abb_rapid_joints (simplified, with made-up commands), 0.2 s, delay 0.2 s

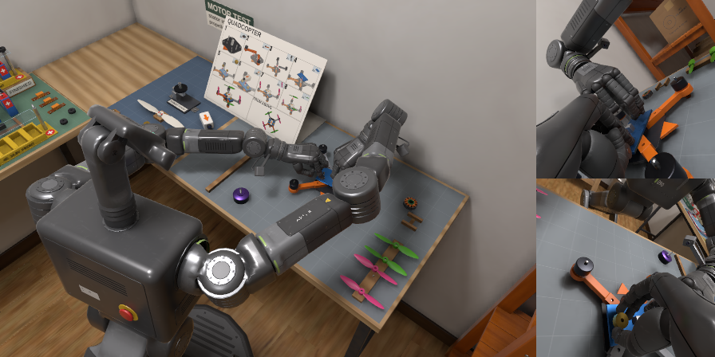R joints 110 36 -112 42 135 -112 -130, 542 -341 47, 0 0 -100, -74 67 0, 17, tips 15 30 125, 23 63 126, 7 61 125, -10 40 64, -21 39 58. L joints 84 1 -82 71 91 -18 -19, 536 -266 35, 16 -58 -80, -21 77 -60, 0, tips 21 -44 80, 17 -48 125, 6 -43 74, -10 -40 66, -22 -38 60. Torso joints 187. Base. Camera -240 -455 935, 59 28 -76, 42 -91 0
T_ROB_R: MoveAbsJ [110.2,35.9,-112.4,42.0,135.4,-111.8,-129.8], v10, fine, tool0;
T_ROB_R: g_MoveTo 16.6;
T_ROB_R: Set_thumb [15.3,30.4,124.6];
T_ROB_R: Set_index [23.3,62.7,125.6];
T_ROB_R: Set_middle [6.6,61.4,124.9];
T_ROB_R: Set_ring [-9.6,40.4,63.9];
T_ROB_R: Set_little [-20.9,39.1,57.7];
T_ROB_L: MoveAbsJ [83.6,0.9,-82.5,71.1,91.2,-18.4,-18.8], v10, fine, tool0;
T_ROB_L: g_MoveTo 0.0;
T_ROB_L: Set_thumb [20.9,-44.1,80.2];
T_ROB_L: Set_index [17.2,-48.3,124.6];
T_ROB_L: Set_middle [6.3,-43.4,74.2];
T_ROB_L: Set_ring [-10.2,-40.1,66.2];
T_ROB_L: Set_little [-22.3,-38.5,59.8];
Set_torso [187.1];
Set_base [0.0,0.0,0.0];

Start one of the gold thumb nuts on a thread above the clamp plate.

T_ROB_R: MoveAbsJ [109.9,35.8,-112.3,41.7,135.3,-111.7,-130.0], v10, fine, tool0;
T_ROB_R: g_MoveTo 13.8;
T_ROB_R: Set_thumb [15.4,32.4,124.3];
T_ROB_R: Set_index [22.9,61.0,124.7];
T_ROB_R: Set_middle [6.7,61.2,124.8];
T_ROB_R: Set_ring [-9.6,40.4,63.8];
T_ROB_R: Set_little [-20.6,39.0,57.7];
T_ROB_L: MoveAbsJ [82.8,0.5,-82.9,70.1,91.5,-18.9,-20.0], v60, fine, tool0;
T_ROB_L: Set_thumb [21.2,-43.8,80.4];
T_ROB_L: Set_index [18.1,-43.1,122.2];
T_ROB_L: Set_middle [6.3,-43.5,74.8];
T_ROB_L: Set_ring [-10.2,-39.8,66.6];
T_ROB_L: Set_little [-22.2,-38.4,60.1];
Set_base [0.0,0.2,0.0];
